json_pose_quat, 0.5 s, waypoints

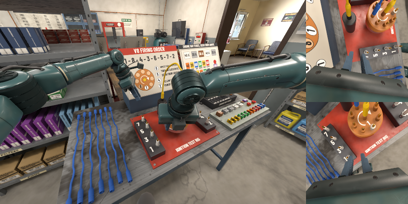R 396 -89 1043, 34 0 -94, -3 -100 -1, 23. L 602 49 1055, 1 -40 -92, -100 -2 -1, 23. Base. Camera 118 -5 1343, 83 -4 -55, -5 -100 0
{"right": {"position": [0.396, -0.089, 1.043], "rotation": [0.004, -0.985, 0.017, -0.171], "gripper": 0.023}, "left": {"position": [0.602, 0.049, 1.055], "rotation": [0.140, 0.699, -0.686, 0.147], "gripper": 0.023}, "base": [0.000, 0.000, 0.000]}

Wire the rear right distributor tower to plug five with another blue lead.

{"right": {"position": [0.370, -0.051, 1.040], "rotation": [0.012, -0.996, -0.041, -0.074]}, "left": {"position": [0.601, 0.098, 1.032], "rotation": [0.059, 0.613, -0.787, 0.047]}}
